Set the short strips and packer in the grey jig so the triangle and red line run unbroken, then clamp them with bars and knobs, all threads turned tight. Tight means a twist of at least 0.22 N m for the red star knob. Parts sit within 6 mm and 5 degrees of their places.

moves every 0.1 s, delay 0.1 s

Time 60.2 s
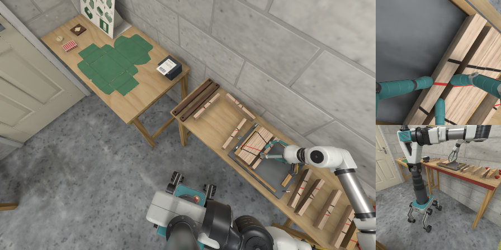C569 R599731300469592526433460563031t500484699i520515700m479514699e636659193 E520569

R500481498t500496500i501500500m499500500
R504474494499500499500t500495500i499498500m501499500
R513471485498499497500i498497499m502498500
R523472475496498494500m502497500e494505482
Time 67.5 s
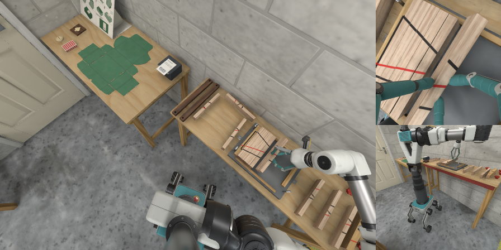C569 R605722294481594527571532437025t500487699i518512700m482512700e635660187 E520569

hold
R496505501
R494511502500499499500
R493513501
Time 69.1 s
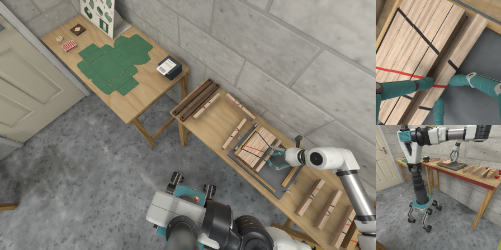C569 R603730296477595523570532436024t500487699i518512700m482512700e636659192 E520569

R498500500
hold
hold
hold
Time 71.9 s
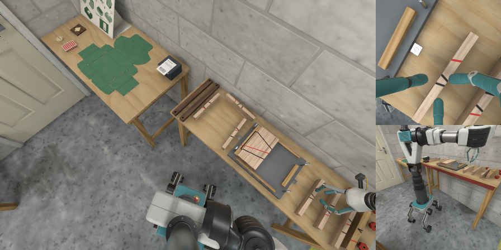C569 R653718244491599509573513433035t500476699i520512699m479512700e620665160 E520569

R544498453495500496500e492493490
R544499453495499495500e494483491
R544499453495499495500
R544500454496500495500
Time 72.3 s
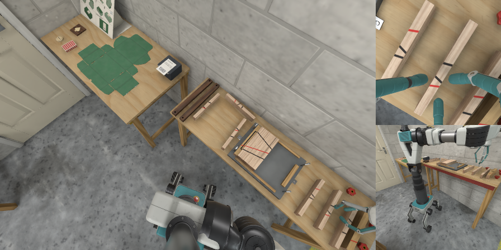C569 R667718229495600504574507433035t500476699i520512699m479512700e617663157 E520569

R538511459497500496500
R530523467497500496500
R518531479e498506498
R508530490
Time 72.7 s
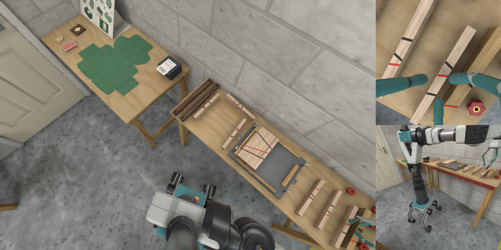C569 R681723216499600501574501433035t500476699i520512699m479512700e615660155 E520569

R502520497
hold
R498501500
hold
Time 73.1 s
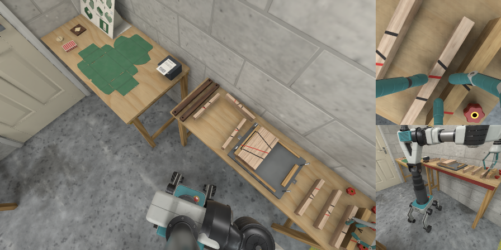C569 R682730214500600500574500433035t500476699i520512699m479512700e615662154 E520569

hold
R497496500
R495494499
R494496498
R494500498
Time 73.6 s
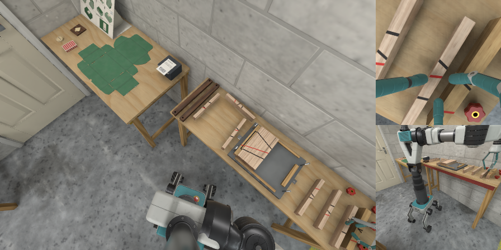C569 R682730214500600500574500433035t500476699i520512699m479512700e614662154 E520569

R495502499
hold
hold
hold
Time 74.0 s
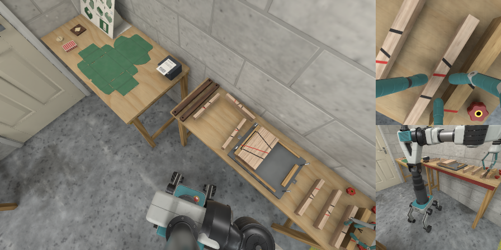C569 R680730214500600500574500433035t500476699i520512699m479512700e614662153 E520569

R499504500
R499509500
R499512500
R499511499
R499507499
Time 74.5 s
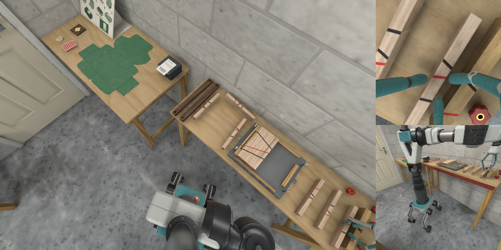C569 R680733214500600500574500433035t500476699i520512699m479512700e614662153 E520569

hold
R498500500
hold
hold
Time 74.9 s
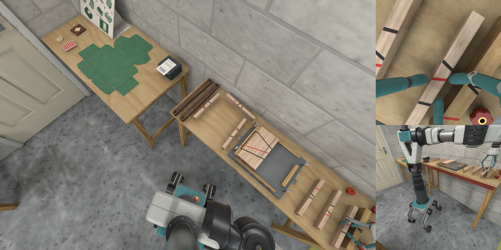C569 R680735214500600500574500433035t500476699i520512699m479512700e613662153 E520569

Rt500512500i497498500m504498500
Rt500518498
Rt500519497
Rt500522494i497496500m503496499
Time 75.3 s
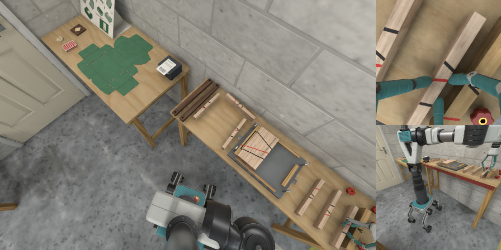C569 R680735214500600500574500433027t500485700i519512700m481512700e614662153 E520569

Rt500524492i495492499m504491498
Rt500526489i494486498m505485497
Rt500526488i492479495m506478495
Ri491474493m508474493
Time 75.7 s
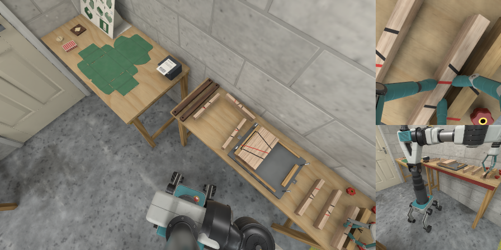C569 R680735214500600500574500433026t500491699i519517701m482517701e614662153 E520569

Ri490472492m511472492
hold
hold
R499485500
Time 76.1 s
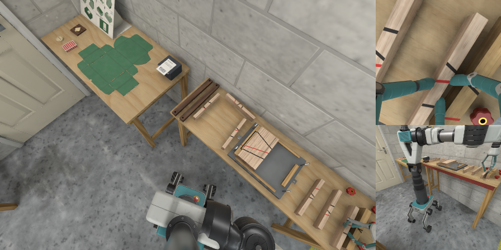C569 R680735214500600500574500433025t500488699i518513700m482513700e613662153 E520569

R499470500e503498503
R499454500e505496505
R497447501
R493445506e505483505
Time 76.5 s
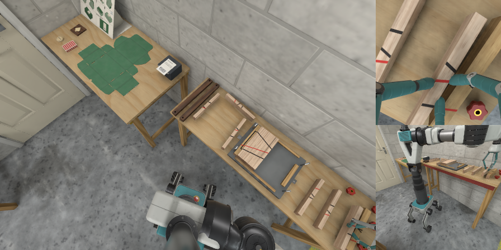C569 R680725214500600500574500433025t500488699i519512700m482513700e614661154 E520569

R485448514501500501500e505474506
R473463527502500502500e504478505
R462479539503500502500e504490505
R456491547504500502500e506499507
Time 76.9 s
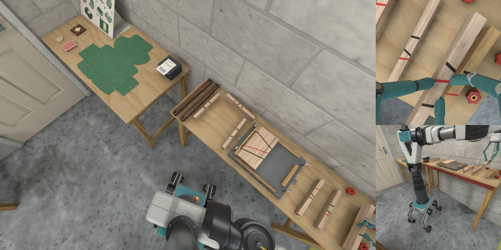C569 R676710218499600501574502433025t500488699i519512700m482513700e615654154 E520569

R453496548504501503500e507503508
R452498548504501503500e508503509
R452499548505501503500e510505512
R451499549505500503500
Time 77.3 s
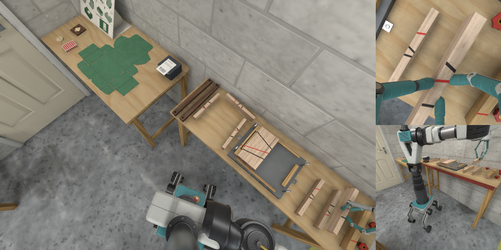C569 R661708235497600505574506433025t500488699i519512700m482513700e617654156 E520569

R452499549505500504500
R451498549505500504500
R452498549505500503500
R452498548505500503500e516503525
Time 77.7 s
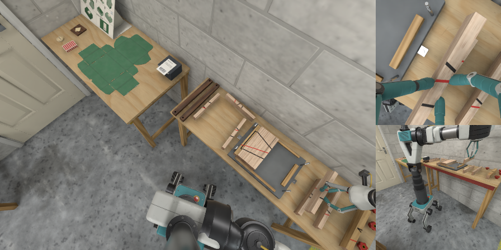C569 R644709253493599511573512433025t500488699i519512700m482513700e621655162 E520569

R452498548504501503500
R452499548504501503500
R452499548505500503500
R453501547505500503500
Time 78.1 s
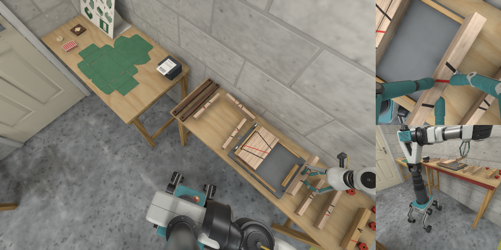C569 R625709273490598516572518433025t500488699i519512700m482513700e629656176 E520569

R455506544504500503500
R464517536503501503500
R474528527503500502500
R484533515
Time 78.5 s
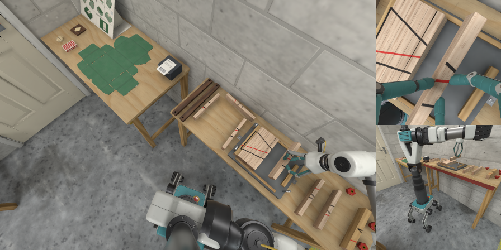C569 R611713288487597520571523434025t500488699i519512700m482513700e635656187 E520569

R491531507
R496520502
hold
hold
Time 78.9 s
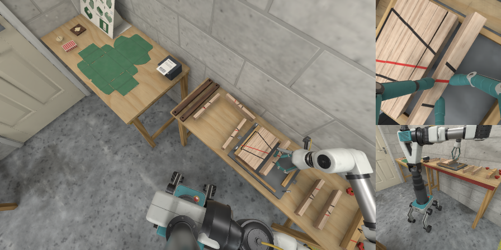C569 R608723291486597522571525434025t500488699i519512700m482513700e635657188 E520569

hold
hold
R497506501501501501500
R495513501
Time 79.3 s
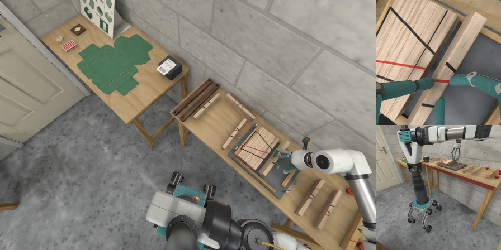C569 R608723291486597522571525434025t500488699i519512700m482513700e635657188 E520569

R494515500501501501500
R495511499
R495505498
R495501498
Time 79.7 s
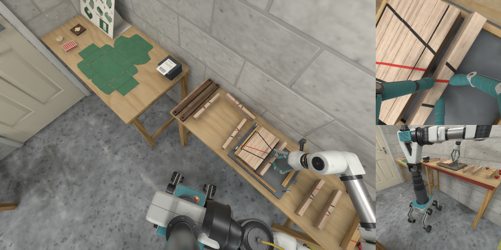C569 R607728291485596523570527434025t500488699i519512700m482513700e635657187 E520569

R496501499499500501500
R498502500498500502500
R500503502497500503500
R500504503496500504500
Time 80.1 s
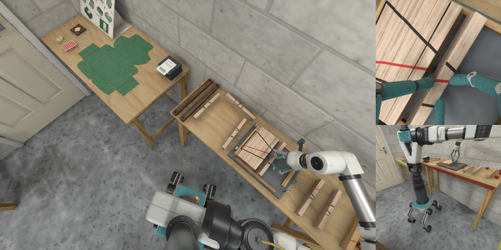C569 R606729291484596522570527434025t500488699i519512700m482513700e635657188 E520569

R499503503
R499502503
R497500502
R497499502500500500500
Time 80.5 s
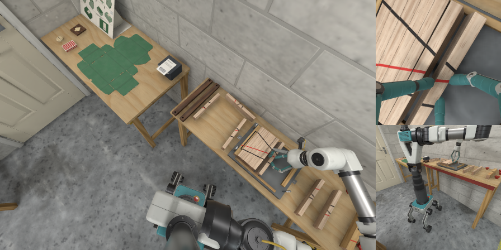C569 R606731292481596519569527433025t500488699i519512700m482513700e636658191 E520569

hold
R498499501
hold
hold
hold
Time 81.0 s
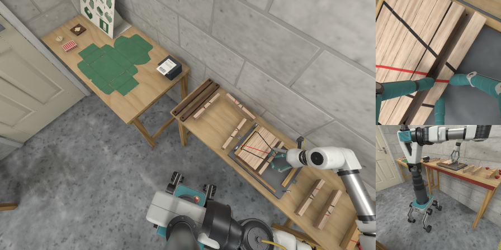C569 R606731293481596519569527433025t500487699i519512700m482513700e636658192 E520569

R499499499t500515495i499499500m500498500
Rt500501500i500500501m500500501
Rt500499500i501500500m499500500
R499499499t500497500i502498499m499498499
R499498499t500498500i502499499m498499499
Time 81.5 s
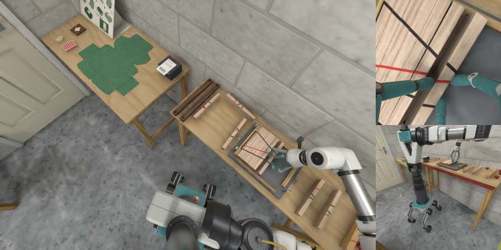C569 R606731293481596519569527433028t500486699i519515701m482515701e636658192 E520569

R499496499t500498500i503500500m497500500
R498493500t500492500i504501500m495501500
R498489501t500491500m496500500
R497479501t500495500i500499500m499499500
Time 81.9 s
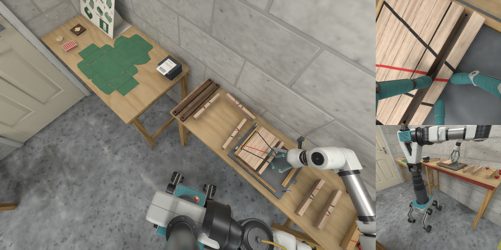C569 R606730292481596519569527433035t500481700i522514700m478515700e636658192 E520569

R494470503499500499500i498498500m502498500
R481468513497499497500i497498500m503497500
R467474527496498495500m502498500e511500552
R454484539495497494500
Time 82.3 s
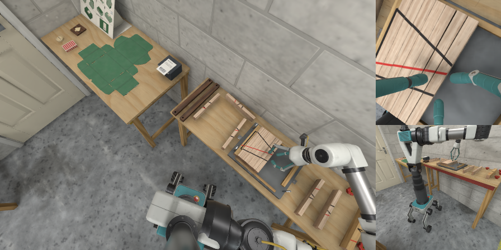C569 R603721296482597517570524433036t500476699i521513700m479512700e638658201 E520569

R448492544494497493500
R445496544494497492500
R444498544494496492500
R445499545494496493500e482495591
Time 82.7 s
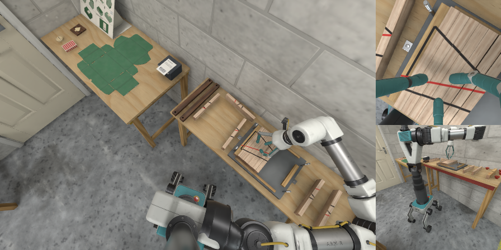C569 R586718310490599509574513434035t500476699i521512700m479512700e638657233 E520569

R446502544494497493500e475495587
R453511538495497494500e474498571
R461523530496498495500
R476531518
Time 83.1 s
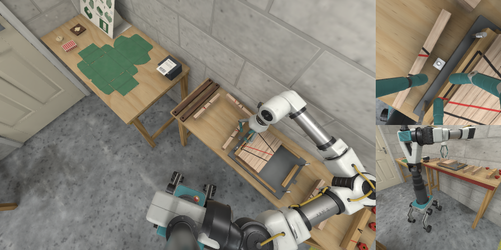C569 R569720324498600501577502437035t500476699i521512700m479512700e630656261 E520569

R488531508
R496521502
hold
R499502499
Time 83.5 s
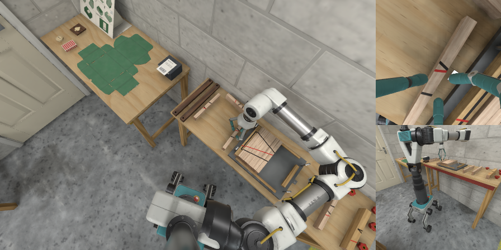C569 R565730327500600500578500437035t500476699i521512700m479512700e628660265 E520569

R499499499500499499500
hold
hold
R498504499500500500500
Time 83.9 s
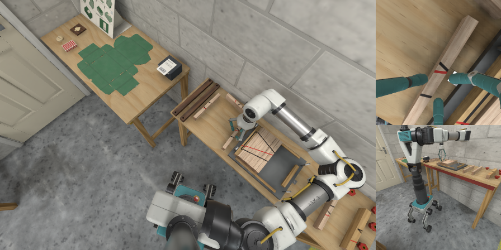C569 R565731327500600500578500437035t500476699i521512700m479512700e628660265 E520569

R497509498
R497512498
R498511499
R498508499
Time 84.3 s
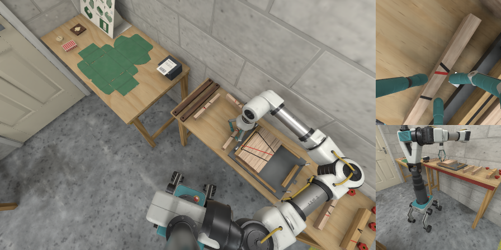C569 R565733327500600500578500437035t500476699i521512700m479512700e628661265 E520569

hold
hold
hold
Rt500513500i496498500m503498500
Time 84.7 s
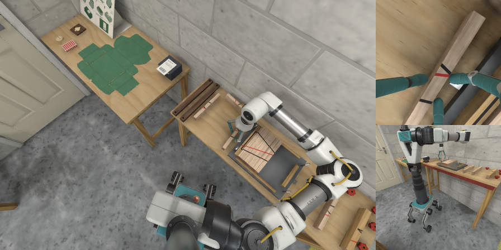C569 R565736327500600500578500437035t500476699i521512700m479512700e628662265 E520569

Rt500519498
Rt500519497
Rt500523492i497496499m504496499
Rt500526489i496491497m505491498
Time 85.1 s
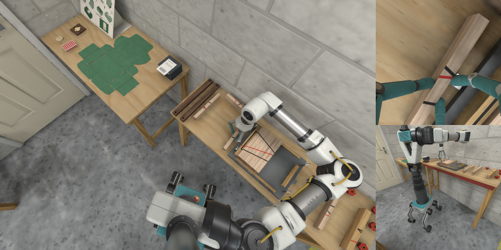C569 R565735327500600500578500437027t500489699i519516701m481516701e628662265 E520569

Rt500526489i495485496m507486497
Rt500526488i494477494m508478495
Ri491473493m509473493
Ri488471492m512471492
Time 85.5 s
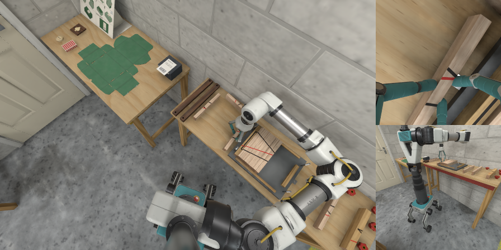C569 R565736327500600500578500437026t500491698i519516700m482516700e628662265 E520569

hold
hold
R499485500
R499471500
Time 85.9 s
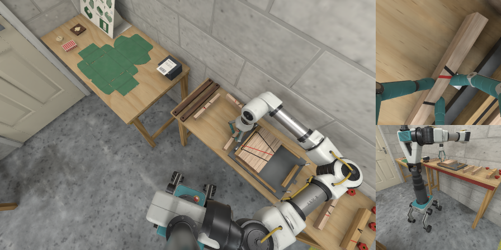C569 R565735326500600500578500437024t500488699i518512700m482513700e628662265 E520569

R499456500
R499450498
R503447495501500500500
R509449490501501501500e508477484
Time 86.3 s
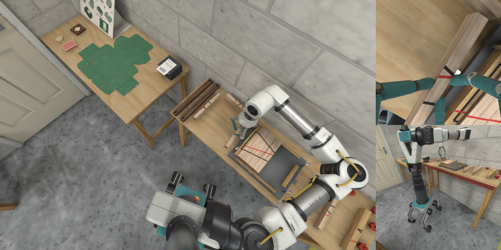C569 R565719326500600500578500437024t500488699i518512700m482513700e628656264 E520569

R523462478503501502500
R536476467504502502500
R546489459505502503500
R549495456505503503500
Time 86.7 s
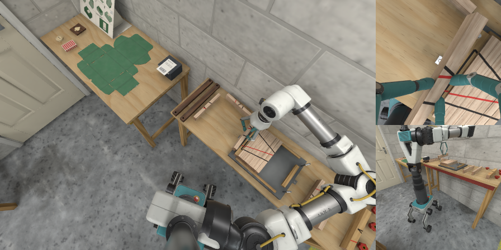C569 R576709317497600505577505436024t500488699i518512700m482513700e635652248 E520569

R550498456505503503500
R549499456505502503500
R549499456505502503500
R549499456505502503500
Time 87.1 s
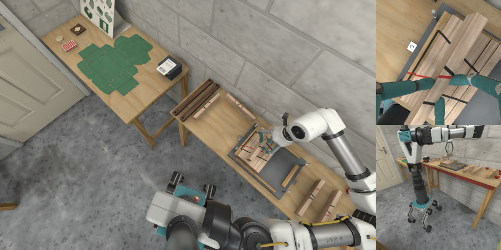C569 R591709304494599511575512435024t500488699i518512700m482513700e640654226 E520569

R547502457505502503500
R545506460505502503500
R534518470504502502500
R522529481
